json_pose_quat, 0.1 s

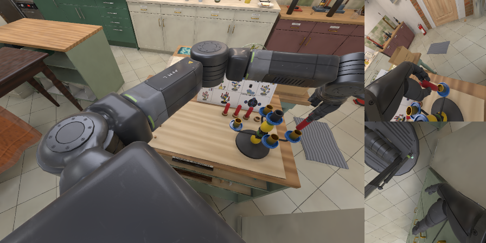R 39 -296 735, -86 -17 -48, 50 -9 -86, 96, tips 15 -12 123, 24 105 124, 6 106 125, -10 40 66, -21 39 60. L 571 -74 1083, 0 0 -100, -97 26 0, 14, tips 15 -33 124, 24 -61 125, 6 -62 125, -10 -43 56, -22 -42 51. Base. Head 44 53. Camera 45 50 1452, 43 42 -80, 69 -72 0
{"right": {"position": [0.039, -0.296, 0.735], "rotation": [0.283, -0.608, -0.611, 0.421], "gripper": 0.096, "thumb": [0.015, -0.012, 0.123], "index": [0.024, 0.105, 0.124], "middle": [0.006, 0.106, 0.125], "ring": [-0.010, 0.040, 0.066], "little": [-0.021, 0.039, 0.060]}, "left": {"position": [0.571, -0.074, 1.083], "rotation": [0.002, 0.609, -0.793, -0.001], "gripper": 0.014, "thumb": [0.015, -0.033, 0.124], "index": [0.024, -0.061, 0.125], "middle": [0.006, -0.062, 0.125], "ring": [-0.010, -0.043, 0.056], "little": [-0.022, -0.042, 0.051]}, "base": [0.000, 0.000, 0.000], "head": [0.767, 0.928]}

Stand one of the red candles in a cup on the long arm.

{"right": {"position": [0.038, -0.296, 0.734], "rotation": [0.283, -0.608, -0.610, 0.422], "index": [0.023, 0.106, 0.124], "little": [-0.022, 0.039, 0.061]}, "left": {"position": [0.569, -0.077, 1.081], "gripper": 0.000, "thumb": [0.015, -0.041, 0.122], "index": [0.023, -0.057, 0.124], "middle": [0.006, -0.057, 0.123], "ring": [-0.011, -0.043, 0.056], "little": [-0.021, -0.041, 0.051]}}
